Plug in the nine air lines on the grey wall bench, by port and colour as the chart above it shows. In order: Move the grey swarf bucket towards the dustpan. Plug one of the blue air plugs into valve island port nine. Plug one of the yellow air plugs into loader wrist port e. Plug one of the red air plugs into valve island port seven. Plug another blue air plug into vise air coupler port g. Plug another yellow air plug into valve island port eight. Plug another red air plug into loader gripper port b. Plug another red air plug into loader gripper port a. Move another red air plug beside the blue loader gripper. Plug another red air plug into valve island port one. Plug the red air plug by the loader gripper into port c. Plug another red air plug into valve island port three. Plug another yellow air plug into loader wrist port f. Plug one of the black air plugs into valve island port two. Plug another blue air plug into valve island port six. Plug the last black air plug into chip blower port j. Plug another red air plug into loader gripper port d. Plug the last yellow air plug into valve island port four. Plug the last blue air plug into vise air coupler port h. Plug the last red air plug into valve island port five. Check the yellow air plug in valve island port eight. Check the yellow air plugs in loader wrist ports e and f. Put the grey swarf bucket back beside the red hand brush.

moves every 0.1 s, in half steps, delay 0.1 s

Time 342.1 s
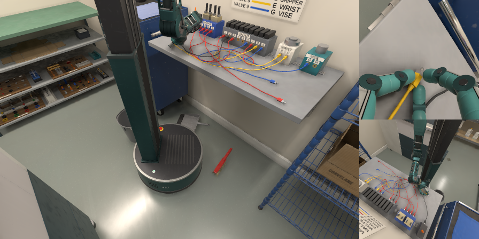C546 R487624542465560573565459564014t500485651i512507653m486508652e491569453

hold
Ri495497500
Ri495497500
Rt500508496i487492491m512493494
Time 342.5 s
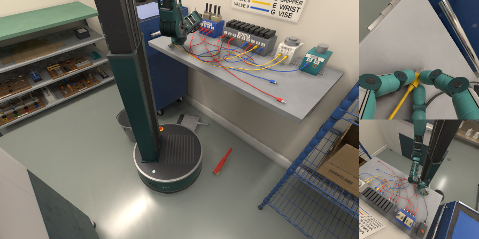C546 R487624542465560573565459564010t500485651i508504653m486508651e491569453

Rt500519490i476486479m524486484
Rt500527483i468482467m533481472
Rt500524484i469482469m529483475
Rt500522485i471483472
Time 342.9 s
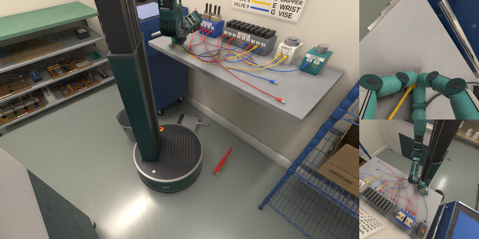C546 R487624542465559573565459564001t500489649i503502650m490506650e491569453

Rm529483475
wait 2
Ri508505504
Ri513507506
Ri517510508
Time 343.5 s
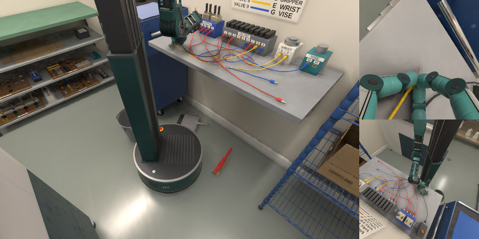C546 R487624542465559573565459564000t500489649i503501649m490506650e491569453

Rt500521487i507504504
Ri497498499
Ri492495497
hold
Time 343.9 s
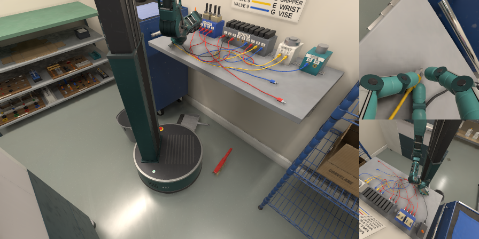C546 R487624542465559573565459564009t500490648i514508655m490506650e491569453

hold
hold
R499490497
R503466497497502501500
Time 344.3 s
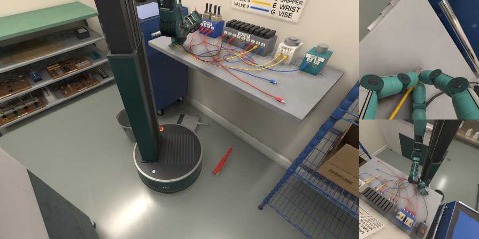C546 R487624542465560573565459564004t500490648i508505653m490506650e491569453

R519444502499512502500
R538438503500524500500
R557438505500538500500
R571442507500548500500
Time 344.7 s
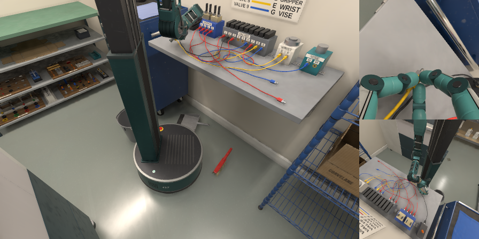C546 R492613542474561575572460557004t500490649i508505653m489506650e489569450

R578446506500552500500
R583450503500554500500
R594460490500554500500
R601476474500552500500
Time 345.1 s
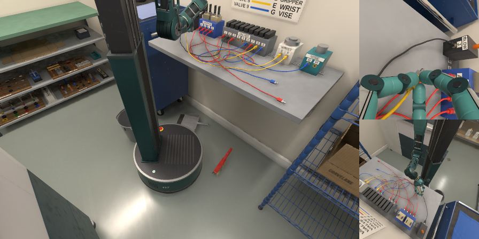C546 R507603543499561579586461531004t500490649i508505653m489506650e488569448

R608492457503548499500
R610504447503544499500
R609510440501542498500
R609514440498540499500
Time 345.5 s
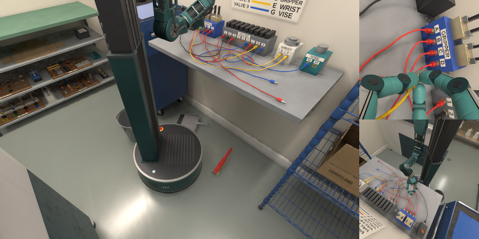C546 R529600536526560576592461500004t500490649i508505653m489506650e485569446

R608514442498540499500
R606516446498540499500
R596524454497536501500
R585528465497532501500
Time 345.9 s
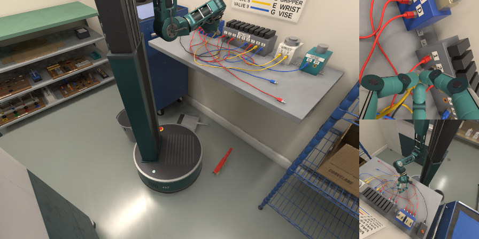C546 R552603523545561565589461475004t500490649i508505653m489506650e486569447

R570530474495528502500
R558532482495526502500
R551530494497520503500
R545528502497514503500
